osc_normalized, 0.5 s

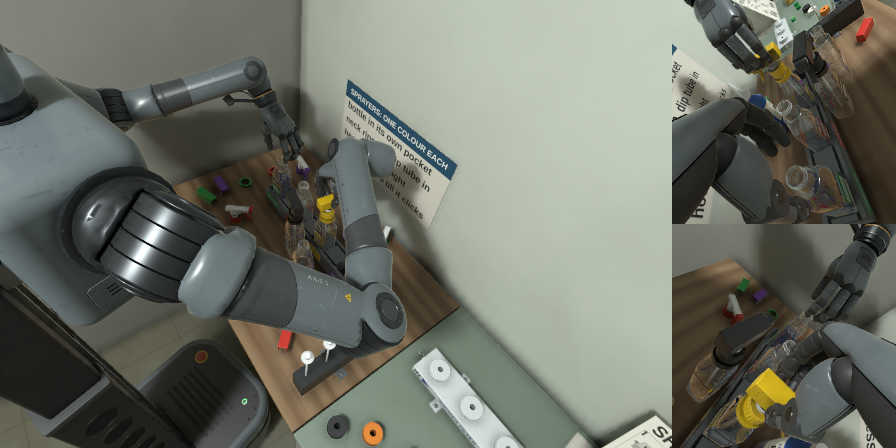R 529 -107 222, -1 -1 -100, 19 98 -1, 19, tips 16 26 123, 25 63 125, 6 59 124, -13 56 121. L 581 123 209, 4 0 -100, 3 100 1, 58, tips 17 -9 124, 27 -84 124, 6 -84 125, -16 -84 121. Base. Camera -6 -488 907, 54 35 -77, 63 -77 9

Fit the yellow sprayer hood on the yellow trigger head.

[-0.001, 0.000, -0.054, 0.000, 0.000, 0.000, 0.91, 0.000, 0.000, 0.000, 0.000, 0.000, 0.000, 0.000, 0.000, 0.000, 0.000, 0.000, 0.000, 0.000, 0.000, 0.000, 0.000, 0.000, 0.000, -0.22, 0.000, 0.000, 0.000, 0.000, 0.000, 0.000, 0.000, 0.000, 0.000, 0.000, 0.000, 0.000, 0.000, 0.000, 0.000]
